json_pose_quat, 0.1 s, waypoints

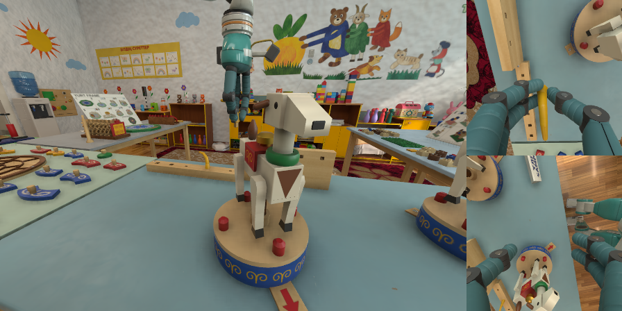R 349 -109 272, 0 0 -100, -100 0 0, 71, tips 0 -44 146, 12 43 147, -12 44 147. L 535 196 202, 2 2 -100, -100 -8 -2, 3, tips 0 11 146, 12 -9 147, -12 -10 147. Base. Head 25 19. Camera 184 39 237, 86 40 -33, 42 -91 0
{"right": {"position": [0.349, -0.109, 0.272], "rotation": [0.001, -0.705, 0.709, -0.002], "gripper": 0.071, "thumb": [0.000, -0.044, 0.146], "index": [0.012, 0.043, 0.147], "middle": [-0.012, 0.044, 0.147]}, "left": {"position": [0.535, 0.196, 0.202], "rotation": [0.014, -0.734, 0.679, 0.000], "gripper": 0.003, "thumb": [0.000, 0.011, 0.146], "index": [0.012, -0.009, 0.147], "middle": [-0.012, -0.010, 0.147]}, "base": [0.000, 0.000, 0.000], "head": [0.436, 0.336]}

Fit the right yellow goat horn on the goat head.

{"right": {"position": [0.349, -0.108, 0.272], "thumb": [0.000, -0.045, 0.146], "index": [0.012, 0.044, 0.147]}, "left": {"position": [0.465, 0.147, 0.237], "rotation": [0.017, -0.649, 0.760, 0.002], "gripper": 0.000, "thumb": [0.000, 0.009, 0.145], "index": [0.012, -0.007, 0.146], "middle": [-0.012, -0.006, 0.145]}, "head": [0.430, 0.333]}
